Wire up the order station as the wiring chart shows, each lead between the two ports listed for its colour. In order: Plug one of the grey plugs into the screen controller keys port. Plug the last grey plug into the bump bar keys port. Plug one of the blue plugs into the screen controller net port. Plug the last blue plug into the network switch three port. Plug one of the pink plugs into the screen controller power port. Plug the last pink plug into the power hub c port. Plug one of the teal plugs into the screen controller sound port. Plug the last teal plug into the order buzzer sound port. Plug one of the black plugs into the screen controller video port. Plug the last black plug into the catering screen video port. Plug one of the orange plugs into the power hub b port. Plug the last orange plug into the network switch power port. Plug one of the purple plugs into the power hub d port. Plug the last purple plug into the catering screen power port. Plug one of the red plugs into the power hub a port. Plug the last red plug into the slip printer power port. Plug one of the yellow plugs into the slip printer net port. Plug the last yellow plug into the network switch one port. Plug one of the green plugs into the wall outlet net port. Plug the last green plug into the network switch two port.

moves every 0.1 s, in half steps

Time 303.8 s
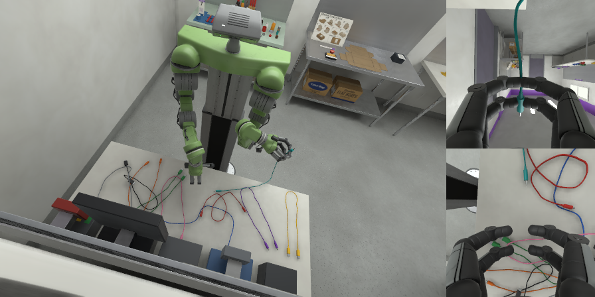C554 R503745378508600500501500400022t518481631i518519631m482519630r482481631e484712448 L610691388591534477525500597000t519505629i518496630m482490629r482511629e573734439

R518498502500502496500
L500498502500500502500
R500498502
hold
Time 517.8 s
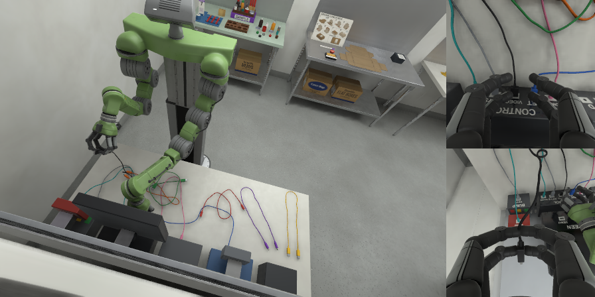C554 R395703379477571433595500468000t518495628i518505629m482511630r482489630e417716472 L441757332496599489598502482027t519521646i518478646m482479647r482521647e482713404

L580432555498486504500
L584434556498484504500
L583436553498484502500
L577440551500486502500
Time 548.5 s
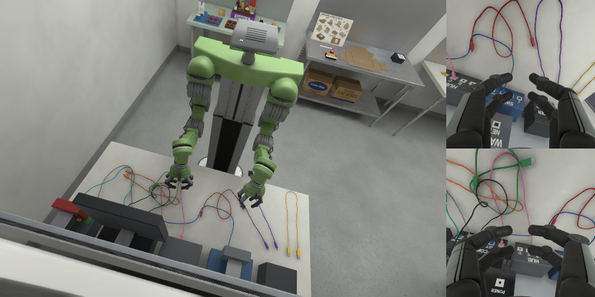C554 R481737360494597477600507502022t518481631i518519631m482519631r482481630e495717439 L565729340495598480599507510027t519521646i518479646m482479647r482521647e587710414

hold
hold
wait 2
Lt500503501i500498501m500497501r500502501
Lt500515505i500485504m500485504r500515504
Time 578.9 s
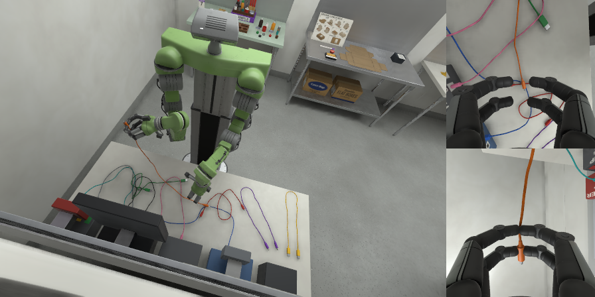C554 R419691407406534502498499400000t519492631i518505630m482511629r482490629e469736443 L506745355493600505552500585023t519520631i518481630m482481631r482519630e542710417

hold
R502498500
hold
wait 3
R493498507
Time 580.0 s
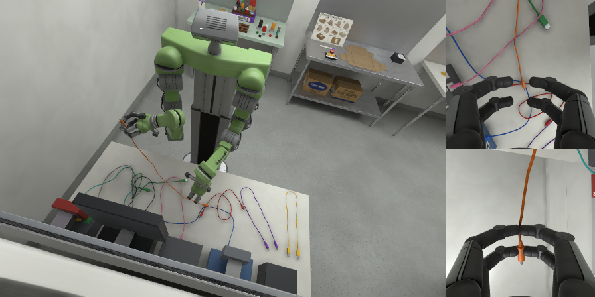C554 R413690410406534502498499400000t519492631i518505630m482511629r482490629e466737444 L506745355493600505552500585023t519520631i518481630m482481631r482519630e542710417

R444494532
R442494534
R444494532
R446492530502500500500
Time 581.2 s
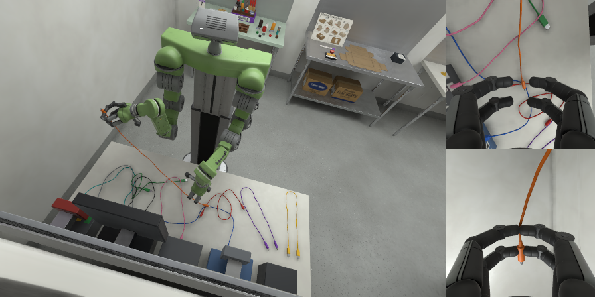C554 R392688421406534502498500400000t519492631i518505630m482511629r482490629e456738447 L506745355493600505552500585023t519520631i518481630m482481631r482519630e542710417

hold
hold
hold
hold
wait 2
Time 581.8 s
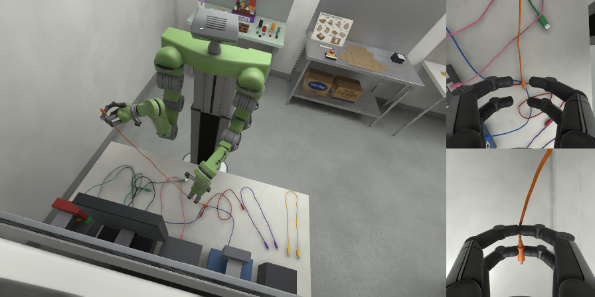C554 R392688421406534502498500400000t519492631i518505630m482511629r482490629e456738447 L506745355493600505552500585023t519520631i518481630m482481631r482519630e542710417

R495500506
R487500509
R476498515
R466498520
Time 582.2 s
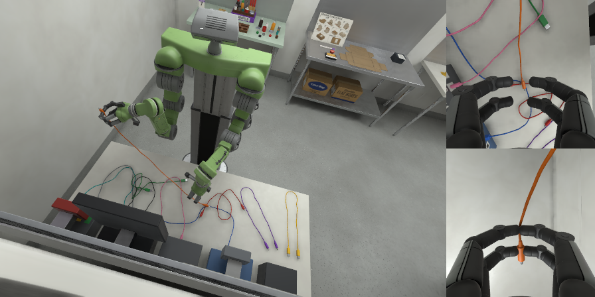C554 R389688422406535502498500400000t519492631i518505630m482511629r482490629e454738448 L506745355493600505552500585023t519520631i518481630m482481631r482519630e542710417

R459498524498500502500
R457498523
R459498524
R463500522
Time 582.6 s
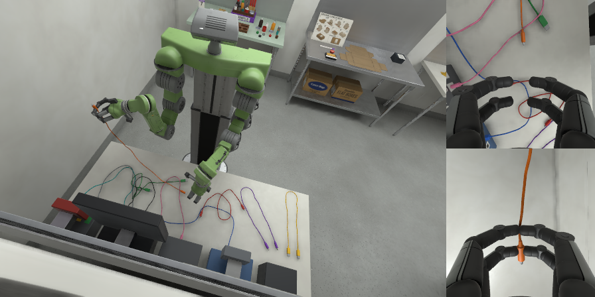C554 R380688427406534502498499400000t519492631i518505630m482511629r482490629e450739449 L506745355493600505552500585023t519520631i518481630m482481631r482519630e542710417

R474500517
R485498510
hold
hold
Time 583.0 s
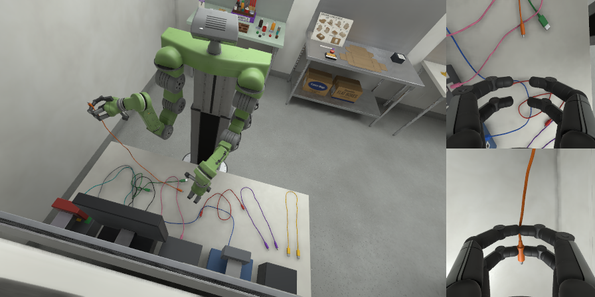C554 R375688429406534502498499400000t519492631i518505630m482511629r482490629e447739450 L506745355493600505552500585023t519520631i518481630m482481631r482519630e542710417

R510502499
R521508494
R536516486
R549522477
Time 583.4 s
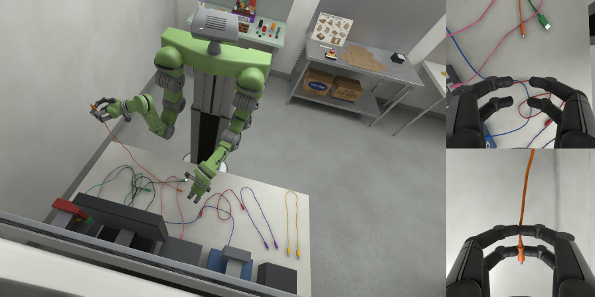C554 R379690427406534502498499400000t519492631i518505630m482511629r482490629e450740451 L506745355493600505552500585023t519520631i518481630m482481631r482519630e542710417

R555524474
R553522476
R542518483
R527512489
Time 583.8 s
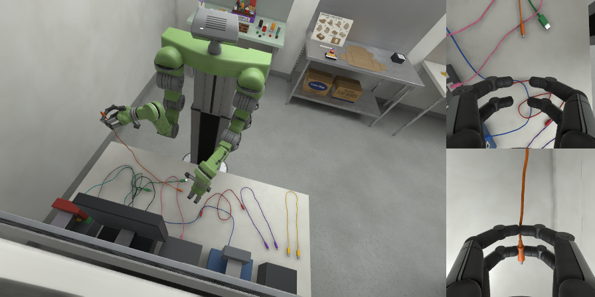C554 R390695422406534502498499400000t519492631i518505630m482511629r482490629e457742454 L506745355493600505552500585023t519520631i518481630m482481631r482519630e542710417

R513506495
hold
hold
hold
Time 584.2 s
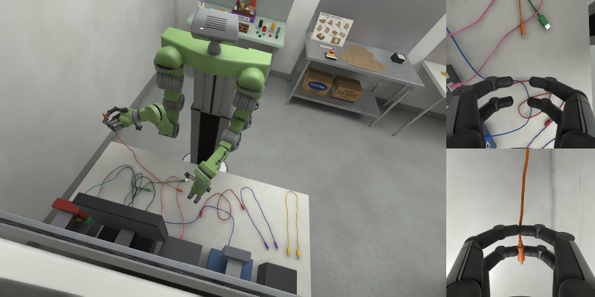C554 R391696421406534502498500400000t519492631i518505630m482511629r482490629e457743455 L506745355493600505552500585023t519520631i518481630m482481631r482519630e542710417

L489506509498498500500
Re500500496 L474514517498496498500e493508511
L452528533498494496500e486514517
L431538543496490496500e479518522
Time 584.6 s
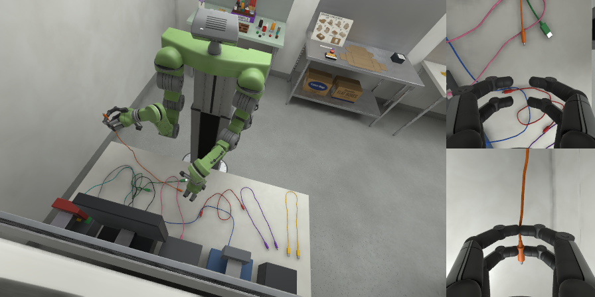C554 R391696421406534502498499400000t519492631i518505630m482511629r482490629e457743454 L499750359495600503549500587023t519520631i518481630m482481631r482519630e540712419

Re500500500 L418548551495488493500e473524523
L413548555495488493500e470520521
R502500502e500500502 L413550555497488494500e466524516
Re501496506 L418552551496488496500
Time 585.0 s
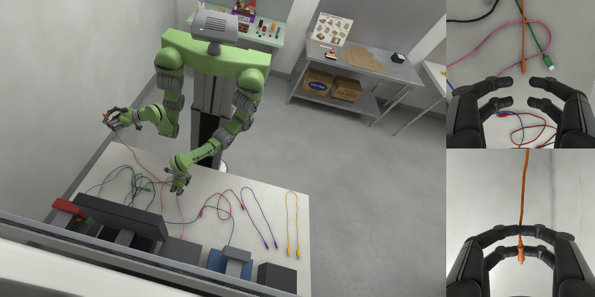C554 R391696421406534502498499400000t519492631i518505630m482511629r482490629e457743454 L481761370500600500541500591023t519520631i518481630m482481631r482519630e533717424

L439554538496492498500
L465556522498494498500
L487544511
L498526504
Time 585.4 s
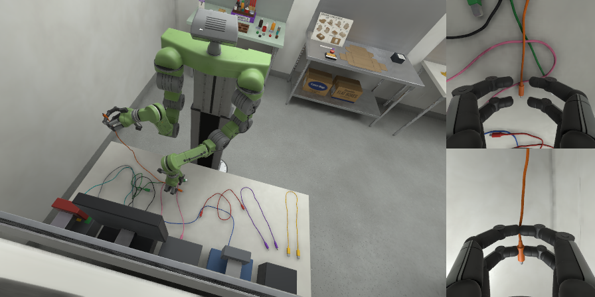C554 R391696421406534502498500400000t519492631i518505630m482511629r482490629e457742455 L474771374502600499538500593023t519520631i518481630m482481631r482519630e529722425

L502512502
hold
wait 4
L502498500
hold
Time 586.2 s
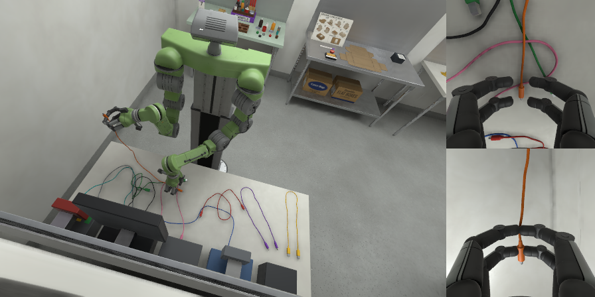C554 R391696421406534502498500400000t519492631i518505630m482511629r482490629e457742455 L474772374502600499538500592023t519520631i518481630m482481631r482519630e529724425

L502498500
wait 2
L506504501500500502500
L508512501
L514524500502500504500
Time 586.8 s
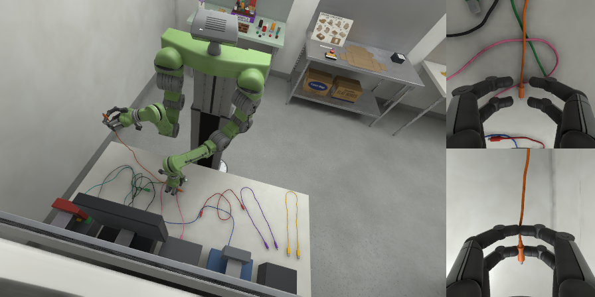C554 R391696421406534502498500400000t519492631i518505630m482511629r482490629e457742455 L474773374501600499538500592023t519520631i518481630m482481631r482519630e530724425

L518532498501500506500
L514534500
L506530501
L496518504
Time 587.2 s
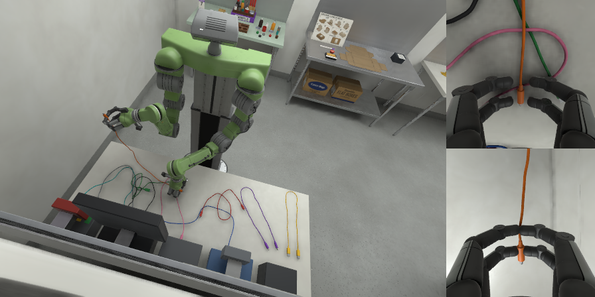C554 R392696421406534502498500400000t519492631i518505630m482511629r482489629e457742455 L477780373498600500538501593023t519520631i518481630m482481631r482519630e533728426

L489508507
L489502507t500500499
L493500505
L498500504
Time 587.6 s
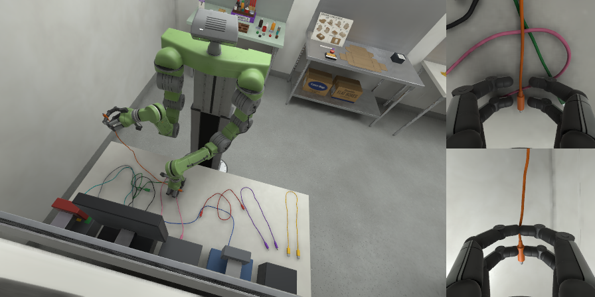C554 R391696421406534502498500400000t519492631i518505630m482511629r482489629e457742455 L475781374498600500538501593022t519519630i518481630m482481631r482519630e532729426

Lt499500500
hold
hold
Lt500500501
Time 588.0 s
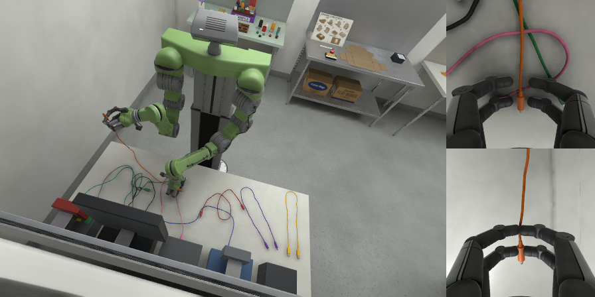C554 R391696421406534502498500400000t519492631i518505630m482511629r482489629e457742455 L474781374498600500538501593022t518519630i518481630m482481631r482519630e532729426

hold
Lt501495501i500505500m500505500r500495500
hold
Lm500505500r500495500
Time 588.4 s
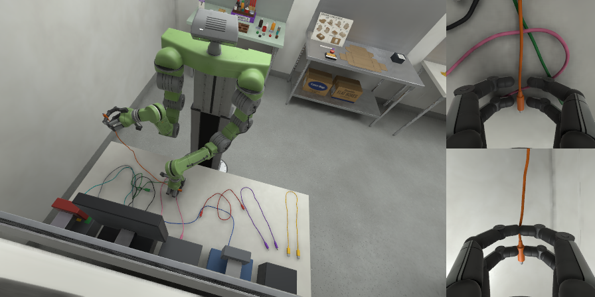C554 R391696421406534502498500400000t519492631i518505630m482511629r482489629e457742455 L475781374498600500538501592015t519515631i518484630m482484631r482516631e532729426

Lt500497500i500505500m500505500r500495500
Lt500497500i500505500m500505500r500495500
Lt500497499i500505500m500505500r500495500
Lt500496500i500505500m500500499r500501500
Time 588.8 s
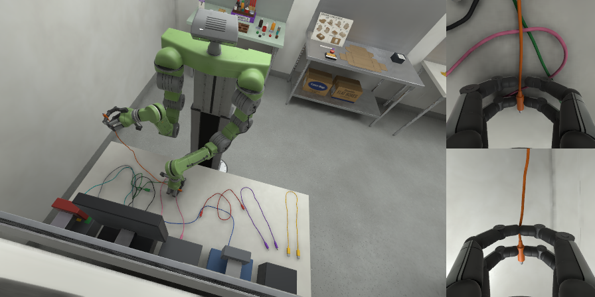C554 R391696421406534502498500400000t519492631i518505630m482511629r482489629e457742455 L475781374498600500538501592007t519512631i518489631m482487631r482512631e532729426

Lt500496499i500505500r500501499
Lt500496500i500505500
Lt500496500i500505500
Lt500495500i500506500
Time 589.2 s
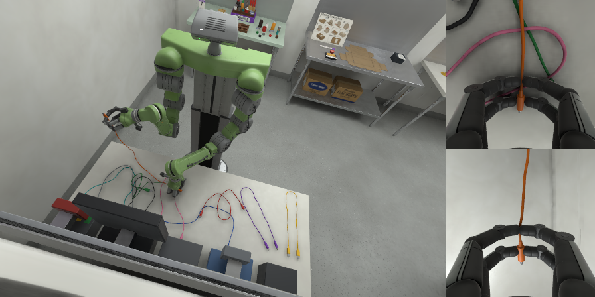C554 R391696421406534502498500400000t519492631i518505630m482511629r482489629e457742455 L475781374498600500538501592000t519509631i518493632m482487630r482514631e532729426

Lt500495499i500506499
Lt500495496i500509495m500507497r500493497
Lt500485488i500522482m500521487r500479487
Lt500478480i500532469m500531475r500469475
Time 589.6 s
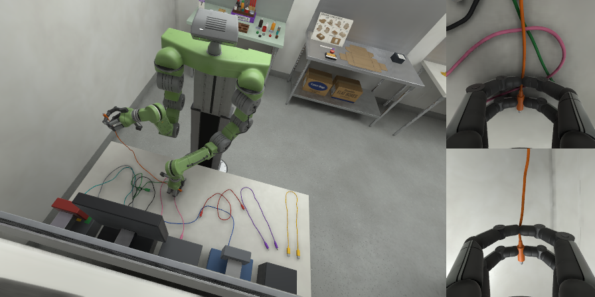C554 R391696421406534502498500400000t519492631i518505630m482511629r482489629e457742455 L475781374498600500538501592000t519508631i518495631m482489629r482511629e532729426

Lt500476478i500533466m500532472r500468472
R502498502 Lt499479482i500531470m500531473
Lr500468473
R506498499500498500500 L500494502
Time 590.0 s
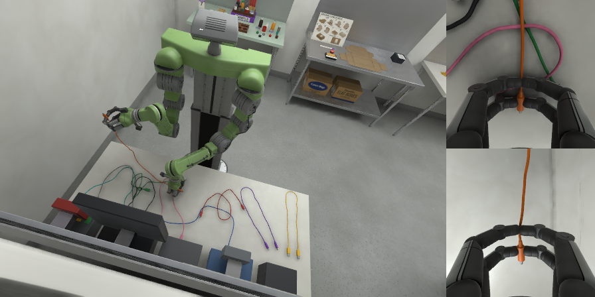C554 R391696421406534502498500400000t519492631i518505630m482511629r482489629e457742455 L475781374498600500538501592000t518505629i518497629m482490629r482511629e532729426

R511500493500494498500 L500484502
R524500483500488496500 L506470501500504500500t501479482
R538500470501480494500 L516454498500512498500
R551500457501472492500 L537446492496534496500
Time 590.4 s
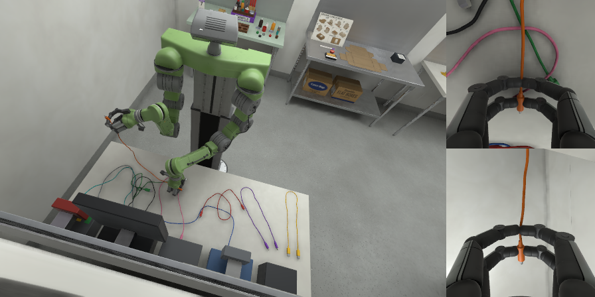C554 R396696416407536494506500400000t519492631i518505630m482511629r482489629e459742454 L476775374499600500542501591000t518505629i518496629m482490629r482511629e532726426

R562500449501468490500 L566450487493562489500
R568502445501464490500 L584454485491580487500
R571502443501462490500 L590456484489586489500
R569502441503462490500 L591456482487588490500
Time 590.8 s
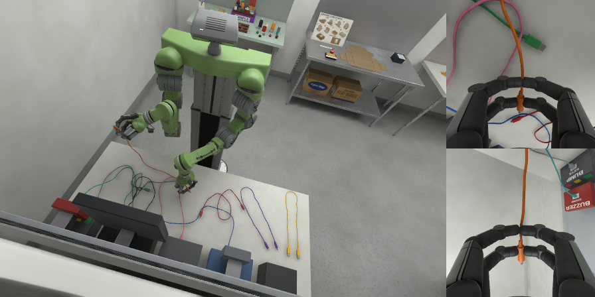C554 R410697404414543472531500405000t519492631i518505630m482511629r482489629e462740453 L491765371503600493582502558000t519505629i518496629m482490629r482511629e540721431

R567502441505462491500 L591456480485588490500e550496538
R567502441505462491500 L587454481483586492500e546508537
R567502441505462489500 L581450481482586496500e542514535
R567500441505462491500 L567436477478570498500e531510528
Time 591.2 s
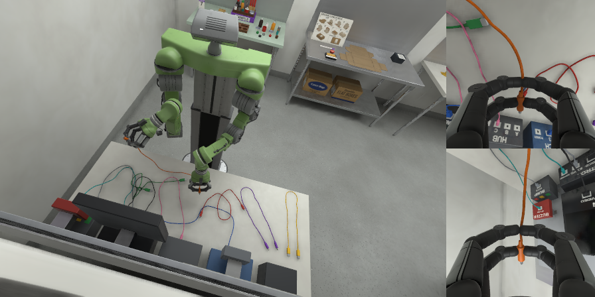C554 R424698391428550452555500417000t519492631i518505630m482511629r482490629e465737450 L509755366498598480600502498000t519505629i518496630m482490629r482511629e550722439

R567500441505462491500 L549414471468540500500e520504520
R565502441507462491500 L526394469461514504500e507500509
R565502441507462493500e504490486 L506384466459498506500e495504491
R565502441507462493500e504482478 L494382467459492506500
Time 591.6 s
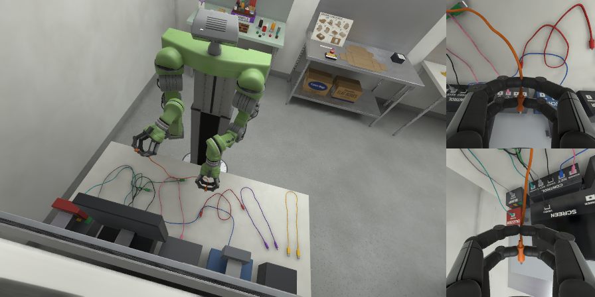C554 R439698377446557438576500434000t519492631i518505630m482511629r482490629e467734445 L515734359491589456598501481000t519505630i518496630m482490629r482511629e552723441

R565502439509460493500e503482474 L490378467459490506500
R561500442507464493500e503482470 L490382467459490506500
R554500452507468495500e501484476 L491388469461492506500e473498469
R542500462504474496500e500486482 L493406475467494504500e472504467
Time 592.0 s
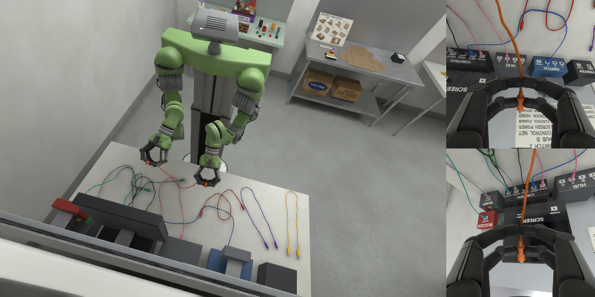C554 R453699365466563430590500456000t519492631i518505630m482511629r482490629e468730439 L513709351491573432599500487000t519505630i518496630m482490629r482511629e548721436

R525500477502484498500e499492488 L494432483477494504500
R511498489500492498500e499496494 L497462492486496502500
R504498498e498498498 L500482498
R502498502500498500500e498500498
